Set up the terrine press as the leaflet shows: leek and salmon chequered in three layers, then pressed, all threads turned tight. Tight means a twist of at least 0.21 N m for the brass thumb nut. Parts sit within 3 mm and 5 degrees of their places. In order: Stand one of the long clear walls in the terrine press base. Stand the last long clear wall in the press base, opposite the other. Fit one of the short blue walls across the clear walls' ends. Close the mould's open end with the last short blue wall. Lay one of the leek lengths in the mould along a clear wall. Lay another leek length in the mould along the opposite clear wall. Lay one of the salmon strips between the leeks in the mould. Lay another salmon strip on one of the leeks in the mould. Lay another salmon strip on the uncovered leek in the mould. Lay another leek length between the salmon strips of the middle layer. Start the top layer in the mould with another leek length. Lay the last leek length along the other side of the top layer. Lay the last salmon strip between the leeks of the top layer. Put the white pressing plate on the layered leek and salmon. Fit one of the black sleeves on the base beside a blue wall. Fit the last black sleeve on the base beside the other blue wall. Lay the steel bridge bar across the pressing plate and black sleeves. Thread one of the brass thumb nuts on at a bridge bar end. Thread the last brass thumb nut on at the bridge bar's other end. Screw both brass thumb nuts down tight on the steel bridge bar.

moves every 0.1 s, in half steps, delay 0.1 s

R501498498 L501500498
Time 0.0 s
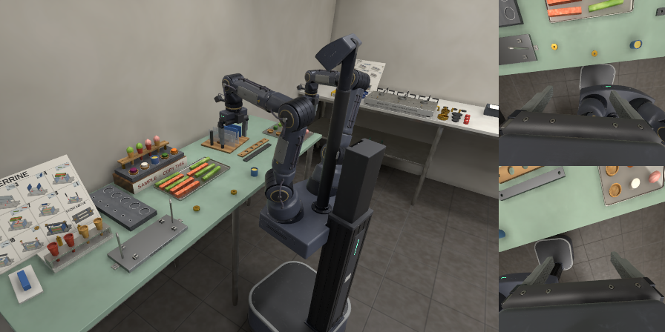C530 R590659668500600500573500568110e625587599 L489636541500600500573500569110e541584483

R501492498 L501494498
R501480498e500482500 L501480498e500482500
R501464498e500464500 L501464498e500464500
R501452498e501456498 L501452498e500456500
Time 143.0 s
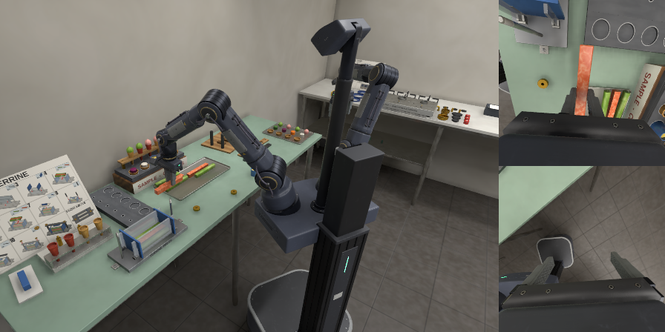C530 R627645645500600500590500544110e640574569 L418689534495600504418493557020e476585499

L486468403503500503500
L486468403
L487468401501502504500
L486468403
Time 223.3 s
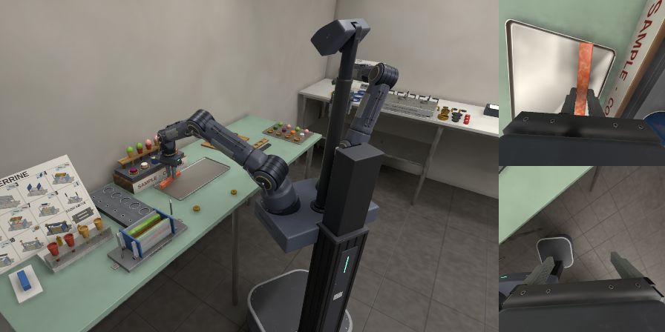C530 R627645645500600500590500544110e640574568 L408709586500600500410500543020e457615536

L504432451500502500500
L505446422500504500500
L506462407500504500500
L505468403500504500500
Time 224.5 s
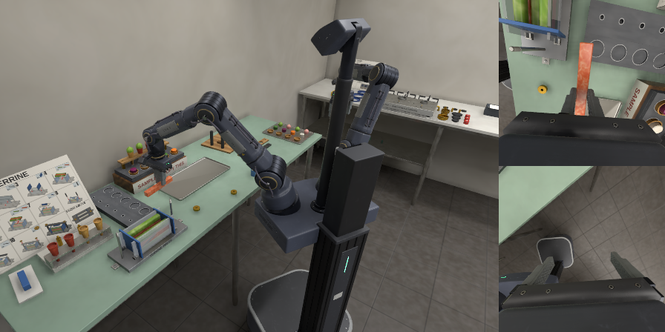C530 R627645645500600500590500544110e640574569 L410685528500600500414500551020e473587501

L507472403498506499500
L506472401
L506472401500504500500
L506474401500504500500
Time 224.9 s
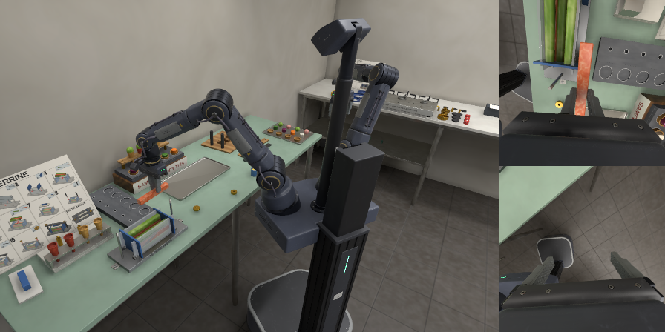C530 R627645645500600500590500544110e640574569 L411680509500600500416500554020e478584496

L505486403500504500500
L506502407500504500500
L505532428
L503558453498502499500
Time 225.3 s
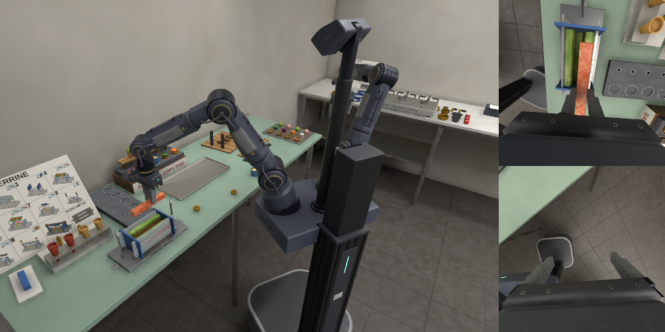C530 R627645645500600500590500544110e640574569 L412681487500600500418500557020e480584491

L503556473
L502534488
L502514494499500502500
hold
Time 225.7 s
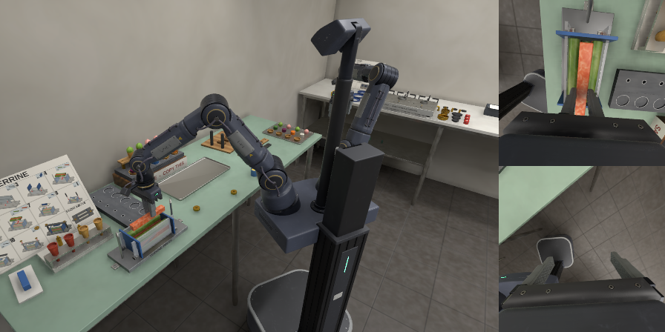C530 R627645645500600500590500544110e640574569 L412690483500600500418501557020e476587490

hold
hold
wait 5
L500502494505502497500
L497506489510502495500
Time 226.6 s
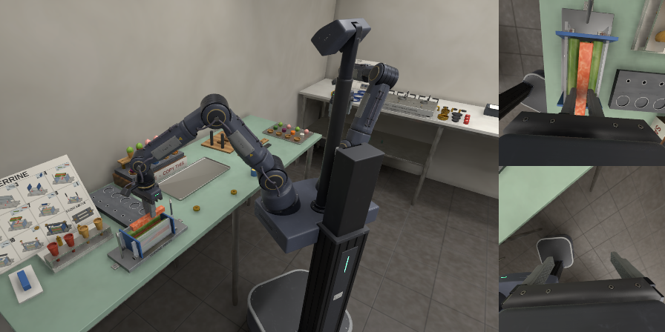C530 R627645645500600500590500544110e640574569 L412690483501600501418500558020e475587490

L496508488509500497500
L498510493
L499508496500500500500
L501508498
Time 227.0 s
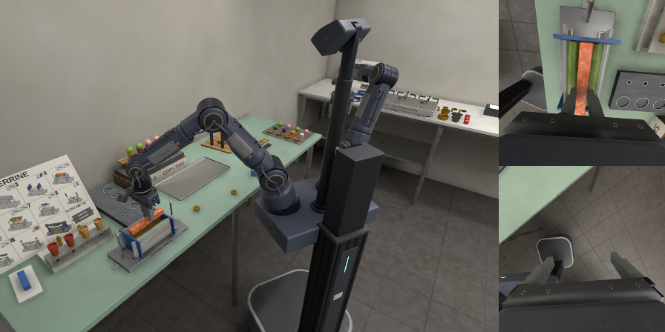C530 R627645645500600500590500544110e640574569 L411692481503600505418499558020e473589488

L501508498497500501500
L503514499495500503500
L502520501494500504500
L504526501494500504500e495506496
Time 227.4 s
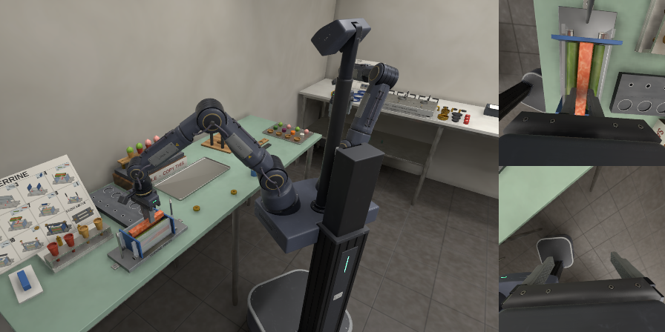C530 R627645645500600500590500544110e640574569 L411696481501600502418500558020e472590489

L504522499
L503512499
L501504498
hold
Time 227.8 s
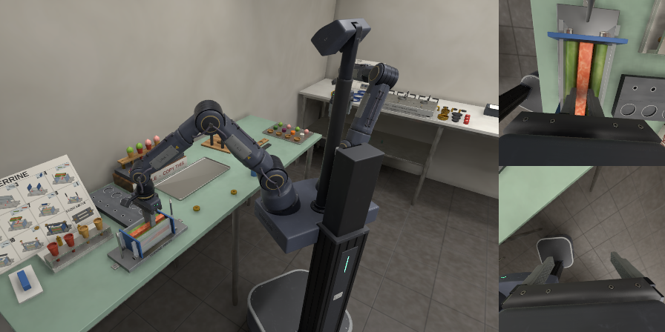C530 R627645645500600500590500544110e640574569 L411699482500600500419500558020e471591488

hold
hold
L503498499500500500513
hold
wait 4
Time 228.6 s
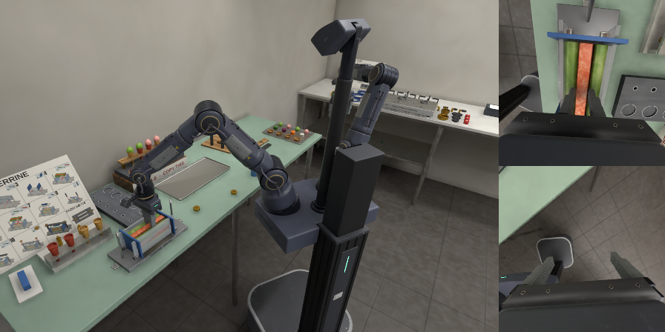C530 R627645645500600500590500544110e640574569 L411699481500600500419500558033e471591488

hold
hold
L502486501
L500472500500502500500
L495462503499512502500
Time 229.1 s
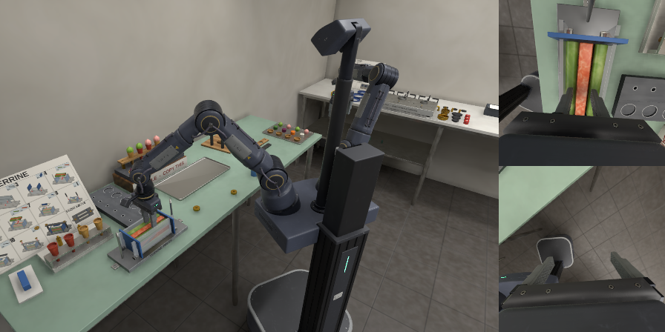C530 R627645645500600500590500544110e640574569 L411698482500600500419500558033e472590488

L490462505500522500500
L483474507500530500500
L480490508500534500508
L480500508500534500500
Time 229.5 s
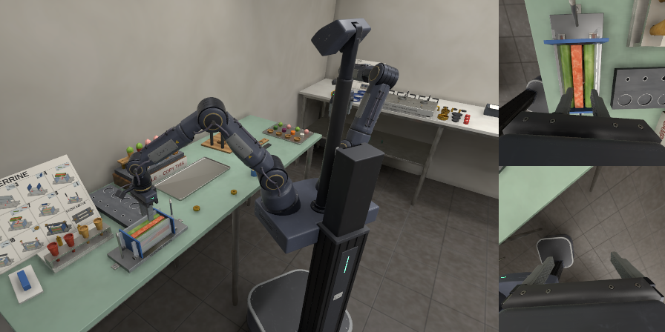C530 R627645645500600500590500544110e640574569 L408691483500600500431500572033e472590488

L480500508502534501500
L482498509502534501500
L480498508500536500500
L480498508500536500500
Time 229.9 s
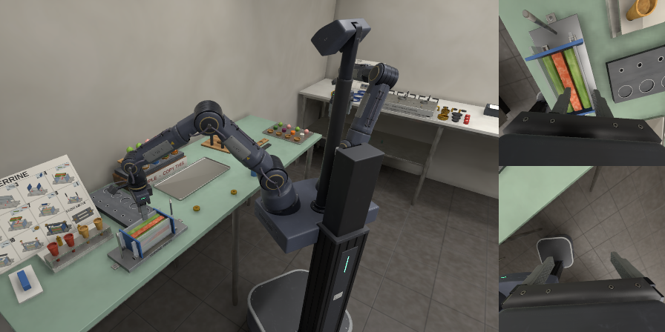C530 R627645645500600500590500544110e640574569 L403691485500600501452500588041e469593488

L480498510500534500500
L480498508500534500500
L482498509500534500500
L480498508499534502500
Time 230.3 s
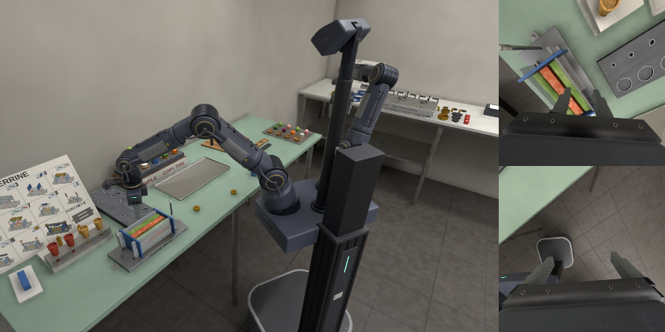C530 R627645645500600500590500544110e640574569 L399691487501600500477500597041e466596488

L480498508499534502500
L480498508502536501500
L482498509502536501500
L482498509500534500500
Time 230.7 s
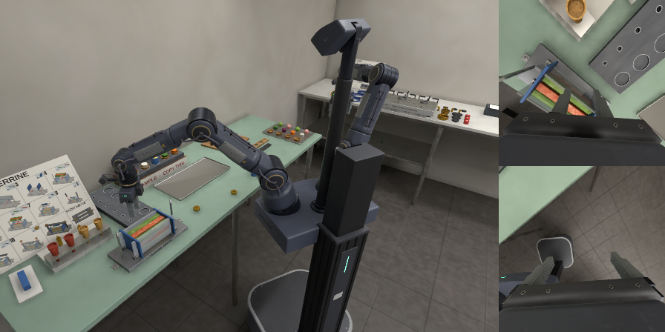C530 R627645645500600500590500544110e640574569 L394691489500600501504499600041e464599487

L480496508500534500500
L480498508500534500500
L481498506499534502500
L480498508499534502500
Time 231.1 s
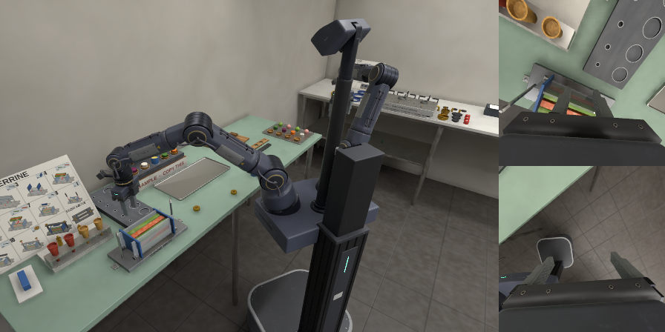C530 R627645645500600500590500544110e640574569 L389691492501600500529500596041e461603488

L482498509500536500500
L482498509500534500500e485522495
L480498508500534500500
L483498507500532500500
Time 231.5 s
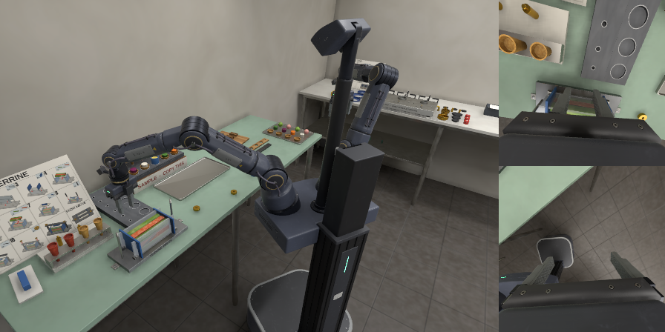C530 R627645645500600500590500544110e640574569 L385691494501600500554500584041e457607487

L485498508502530501500
L490498505501520503500
L496496501499512502500
L500496500
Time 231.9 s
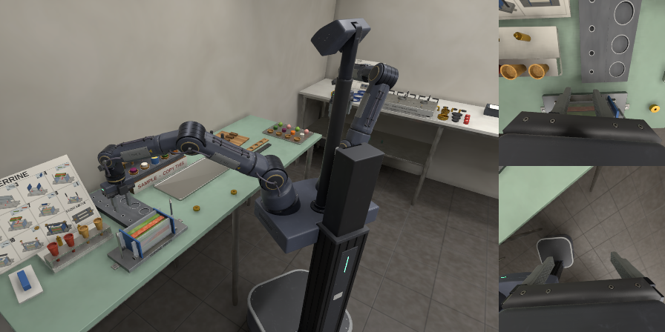C530 R627645645500600500590500544110e640574569 L381691495500600500569500573041e456610488

L500498500
L501498498500500500500
L503498499
hold
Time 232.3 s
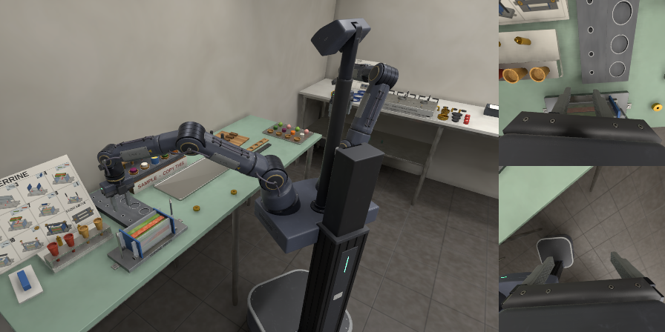C530 R627645645500600500590500544110e640574569 L381691495501600500570500571041e455610488

hold
hold
B498505500
B493513500
B488522499
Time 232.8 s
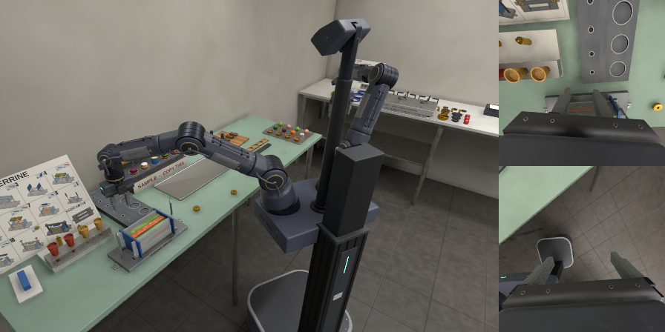C530 R626645643500600500590500544110e639574566 L380691494500600500570500571041e454610485

B484530499
B480538499
B477544498
B474550498
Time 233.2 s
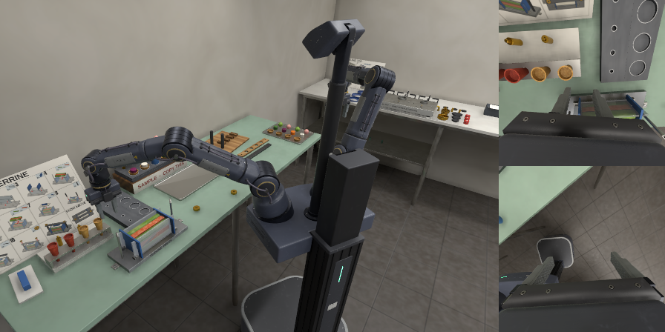C530 R615645628500600500590500544110e628574552 L369691480500600500570500571041e443610472

B472555498
B470558498
B469559498
B469559498
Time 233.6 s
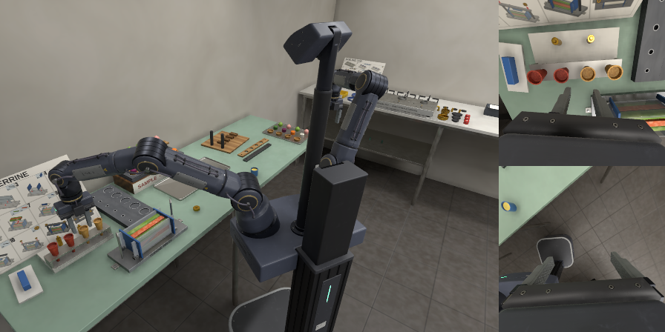C530 R599645605500600500590500543110e612574529 L352691458500600500571500571041e426610450

B469559498
B471555498
B473552498
B476546498
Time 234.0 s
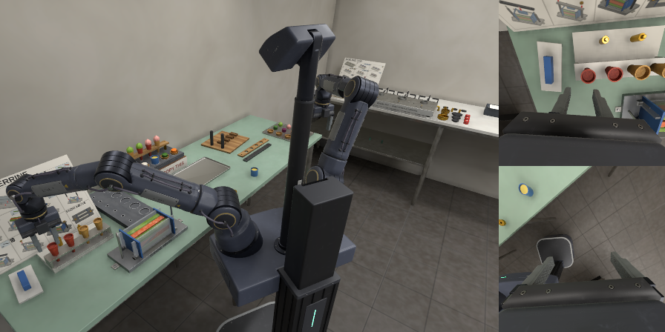C530 R583644582500600500590500543110e595574506 L335691437501600500571499570041e409610429

B479541498
B483534499
B486526499
B491517499
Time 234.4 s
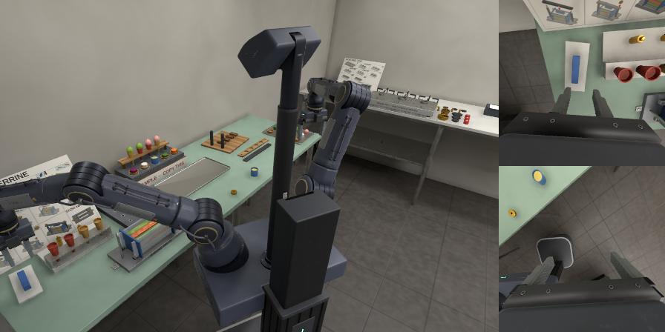C530 R573645568500600500591500542110e585574492 L324691424501600500571500570041e399610415

B496507500
hold
hold
hold
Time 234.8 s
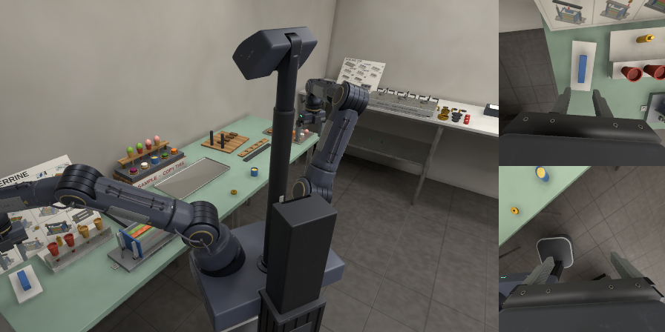C530 R573645567500600500591500542110e584574491 L323691423500600500572500570041e398610414

hold
hold
hold
hold
hold
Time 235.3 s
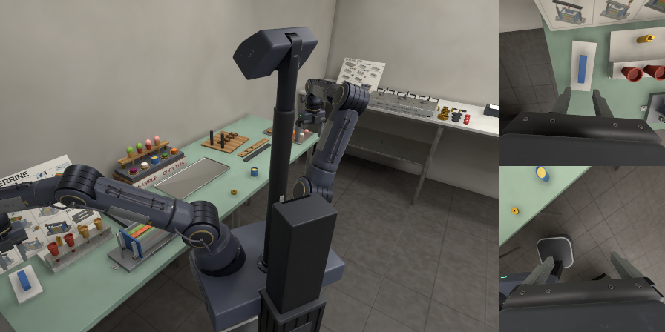C530 R572645567500600500591500542110e584574491 L323691423501600500572500570041e397610414

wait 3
L502512501
L500530500
L497556501
L497574503
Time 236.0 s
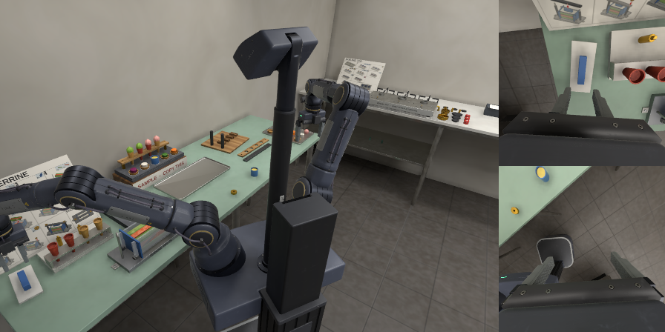C530 R572645567500600500591500542110e584574491 L323696423501600500572500570041e396613414

L499574504
L499560504
L500548500
L503540499
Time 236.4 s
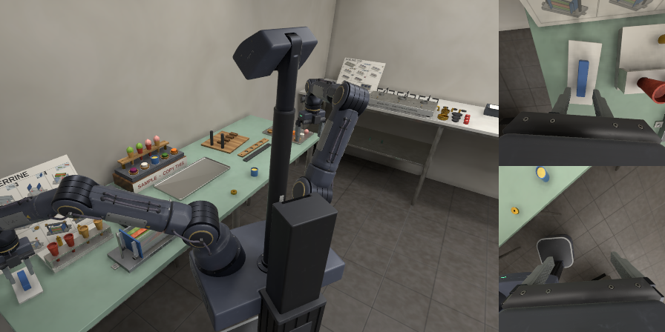C530 R572645567500600500591500542110e584574491 L322711424501600500572499570041e392621414

L503528499501500503500
L503518499
hold
L503502499
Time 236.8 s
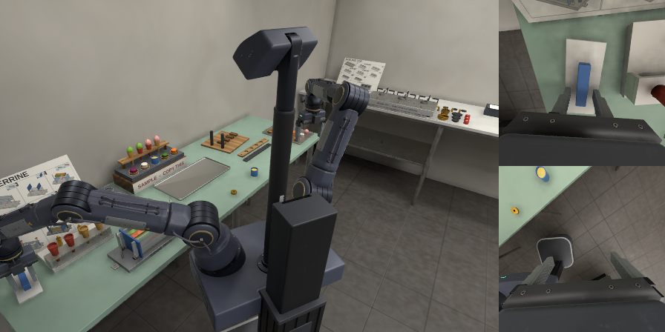C530 R572645567500600500591500542110e584574491 L322717424500600500572500570041e391623414

hold
L503496499500500500460
L503496499
hold
hold
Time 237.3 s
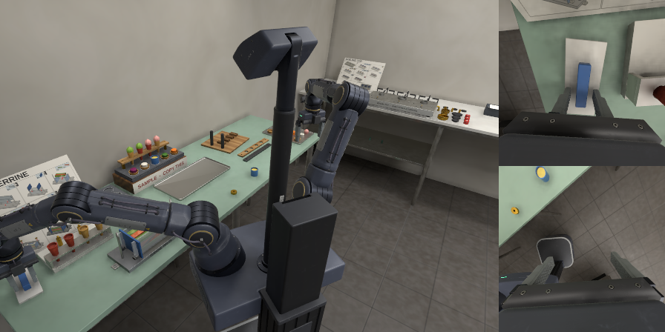C530 R572645567500600500591500542110e584574491 L322717424500600500572500570033e391623414

hold
hold
hold
hold
L503484499
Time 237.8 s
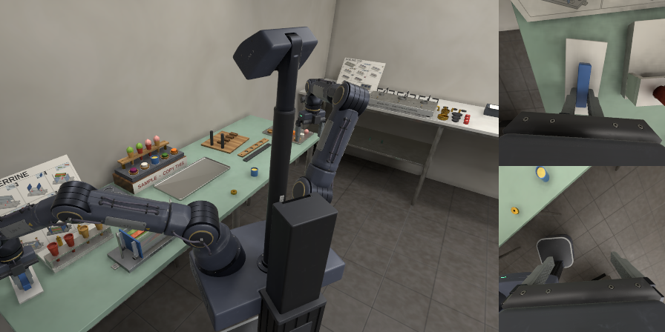C530 R572645567500600500591500542110e584574491 L322717424500600500572500570019e391623414

L503466499
L502438501
L504414501500502500500
L509398503500504500500
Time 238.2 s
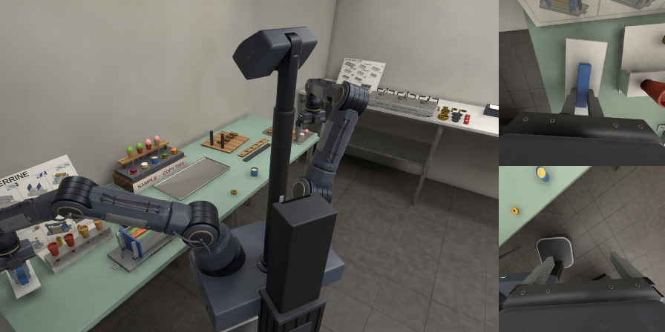C530 R572645567500600500591500542110e584574491 L322705424500600500572500569019e394616414

L518400510500508500500
L539414523500518500500
L562440535500528500500
L577462542500534500500e551436494
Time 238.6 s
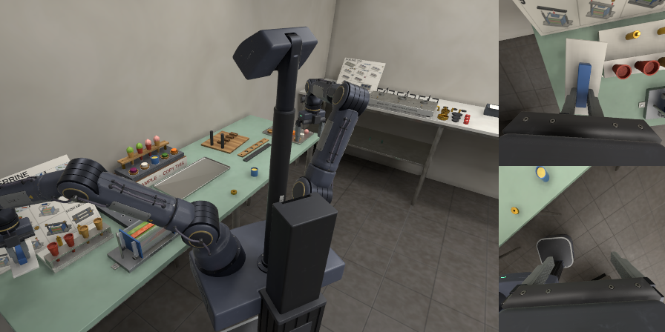C530 R572645567500600500591500542110e584574491 L330688429500600500580500560019e402602415

L582474546500536500500
L580480546500536500500
L581480548501538498500
L580482546501536498500
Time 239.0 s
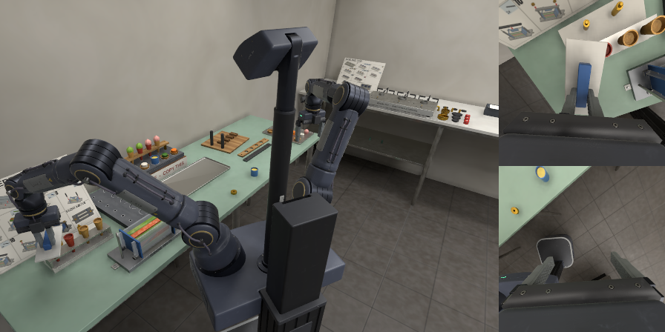C530 R572645567500600500591500542110e584574491 L347683439500600500594500535019e414591415

L580482546502536501500
L580482546500536500500
L579482547501536498500
L579482547501538498500
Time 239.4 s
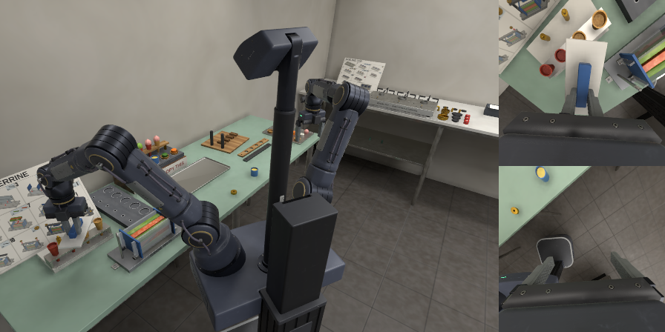C530 R572645567500600500591500542110e584574491 L364680450500600500600500508019e424583416

L578484545500536500500
L582488546500536500500
L582492546501536498500
L580494546503536499500
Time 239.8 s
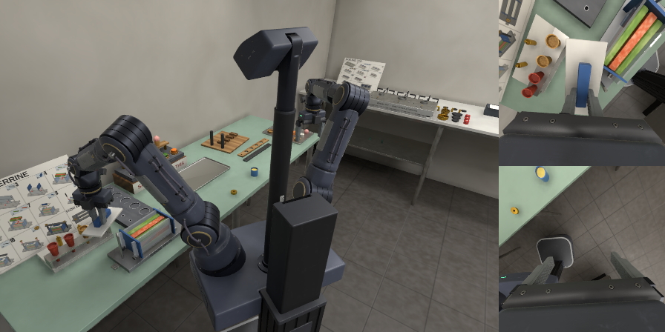C530 R572645567500600500591500542110e584574491 L382678460500600500598500480019e432578417

L578498545502536501500
L578504545500536500500
L574514544501536498500
L570538538501532498500
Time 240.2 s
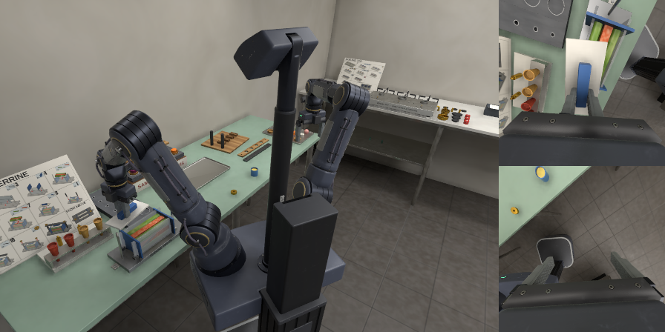C530 R572645567500600500591500542110e584574491 L398679470500600500589500454019e436576418

L556554529500524500500e456518506
L534548520500516500500e456520506
L516532508
L508516503503502499500
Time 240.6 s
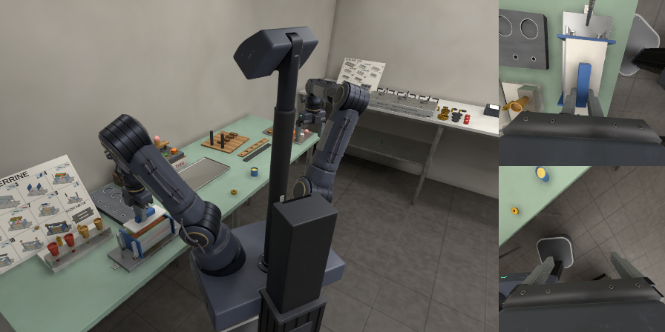C530 R572645567500600500591500542110e584574491 L407689475500600500582500443019e428580420

hold
hold
hold
hold
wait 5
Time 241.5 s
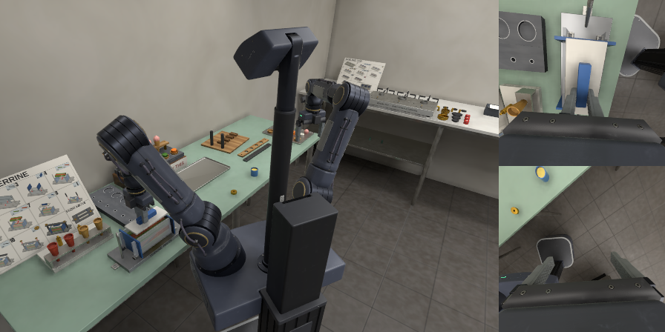C530 R572645567500600500591500542110e584574491 L407690475500600500582500443019e427580420

hold
L499502496499500508500
L496504494501500515500
L497504497503500518500
L498504499503500516500
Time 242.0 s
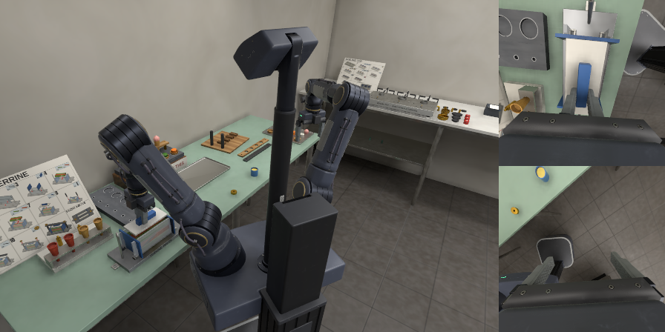C530 R572645567500600500591500542110e584574491 L406691475491600501582508443019e429579420

L500506500
L501508498
L505506497
L508502496
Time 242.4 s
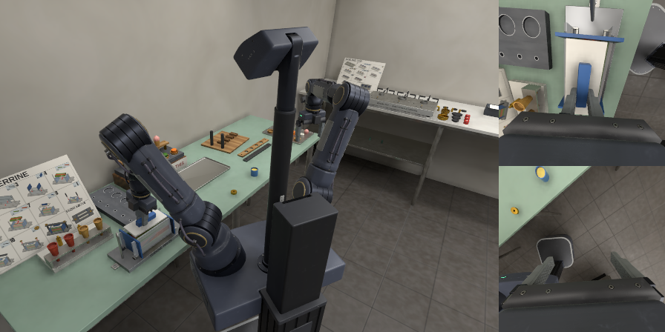C530 R572645567500600500591500542110e584574491 L406693475488599502581511443019e428579421

L505502497498500493500
L501506498497500484500
L498510499497500482500
L498512499498500487500
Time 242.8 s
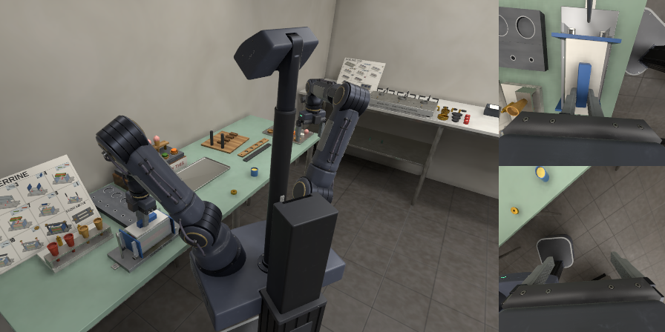C530 R572645567500600500591500542110e584574491 L407694475495600500582504443019e426580421

L501510498500500494500
L501506498
L501504498
hold
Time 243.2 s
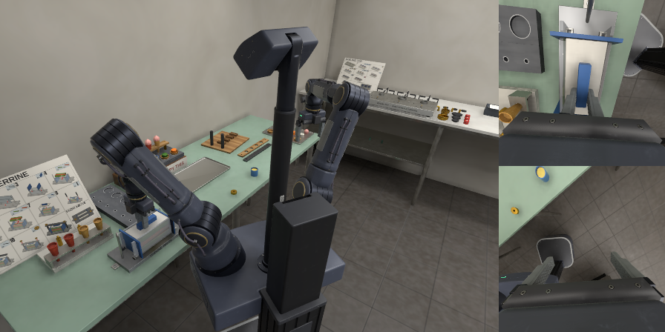C530 R572645567500600500591500542110e584574491 L406696475500600500582500443019e422583422

hold
hold
L501500498500500500517
hold
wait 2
